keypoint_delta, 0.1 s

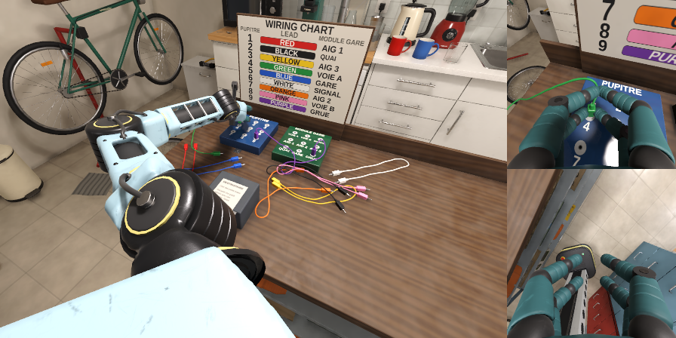R 430 336 -205, 0 100 0, 18 0 -98, 25, tips 19 -20 131, 19 20 131, -19 20 131, -19 -20 131. L -52 450 773, 14 59 79, 98 -1 -17, 0, tips 19 14 129, 19 4 127, -19 -11 130, -19 10 131. Base. Head 66 44. Camera 531, 0 69 72, 100 0 0

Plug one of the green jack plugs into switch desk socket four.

R500500500501500496499500505t500500500i500501500m500500500r500500500 L498506499500502499500502499t500481491i500525479m500533478r500466477 B500500500 E499500
